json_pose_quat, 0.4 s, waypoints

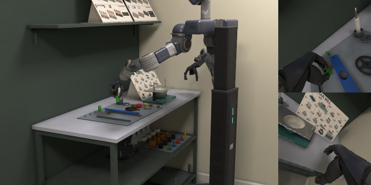R 354 -397 152, 0 0 -100, 100 0 0, 84, tips 15 -3 124, 23 96 125, 7 96 125, -10 40 66, -22 39 60. L 479 350 129, 1 0 -100, -98 -17 -1, 13, tips 16 -31 124, 24 -58 125, 6 -60 125, -9 -41 58, -21 -40 52. Base. Camera -1113 2171 644, 60 -77 -20, -79 -61 -1
{"right": {"position": [0.354, -0.397, 0.152], "rotation": [0.001, 0.708, 0.706, 0.000], "gripper": 0.084, "thumb": [0.015, -0.003, 0.124], "index": [0.023, 0.096, 0.125], "middle": [0.007, 0.096, 0.125], "ring": [-0.010, 0.040, 0.066], "little": [-0.022, 0.039, 0.060]}, "left": {"position": [0.479, 0.350, 0.129], "rotation": [0.002, -0.766, 0.642, -0.005], "gripper": 0.013, "thumb": [0.016, -0.031, 0.124], "index": [0.024, -0.058, 0.125], "middle": [0.006, -0.060, 0.125], "ring": [-0.009, -0.041, 0.058], "little": [-0.021, -0.040, 0.052]}, "base": [0.000, 0.000, 0.000]}

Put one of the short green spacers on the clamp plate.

{"right": {"position": [0.354, -0.396, 0.151], "index": [0.023, 0.097, 0.125], "little": [-0.021, 0.039, 0.060]}, "left": {"position": [0.488, 0.256, 0.159], "rotation": [0.002, -0.724, 0.689, -0.001], "gripper": 0.000, "thumb": [0.017, -0.046, 0.119], "index": [0.023, -0.051, 0.123], "middle": [0.005, -0.053, 0.121], "ring": [-0.009, -0.041, 0.057], "little": [-0.021, -0.041, 0.052]}, "base": [0.000, 0.000, 0.001]}
